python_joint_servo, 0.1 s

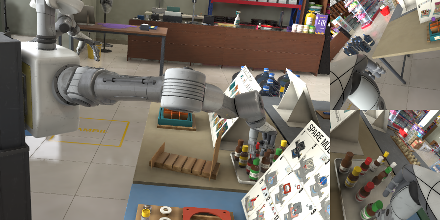R joints 58 100 -75 112 71 -36 40, 597 -539 111, 1 0 -100, 100 1 1, 18, tips 15 27 135, 16 75 136, 6 47 80, -11 43 71. L joints 1 73 34 133 78 -97 32, 453 499 247, 0 0 -100, -100 0 0, 104, tips 9 10 133, 25 -112 135, 7 -113 135, -11 -113 131. Torso joints 631. Base. Camera -430 -1271 655, 60 74 -32, 79 -61 7
right.servo_j([1.015, 1.748, -1.305, 1.950, 1.244, -0.630, 0.699])
right.gripper.move(0.018)
right.move_thumb(0.015, 0.027, 0.135)
right.move_index(0.016, 0.075, 0.136)
right.move_middle(0.006, 0.047, 0.080)
right.move_ring(-0.011, 0.043, 0.071)
left.servo_j([0.023, 1.277, 0.597, 2.314, 1.360, -1.698, 0.567])
left.gripper.move(0.104)
left.move_thumb(0.009, 0.010, 0.133)
left.move_index(0.025, -0.112, 0.135)
left.move_middle(0.007, -0.113, 0.135)
left.move_ring(-0.011, -0.113, 0.131)
torso.move(0.631)
base.move(0.000, 0.000, 0.000)

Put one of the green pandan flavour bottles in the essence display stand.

right.servo_j([1.027, 1.731, -1.370, 1.942, 1.204, -0.591, 0.736])
right.gripper.move(0.011)
right.move_thumb(0.016, 0.033, 0.135)
right.move_index(0.016, 0.069, 0.136)
right.move_ring(-0.011, 0.044, 0.071)
left.servo_j([0.025, 1.278, 0.597, 2.313, 1.362, -1.698, 0.567])
torso.move(0.630)
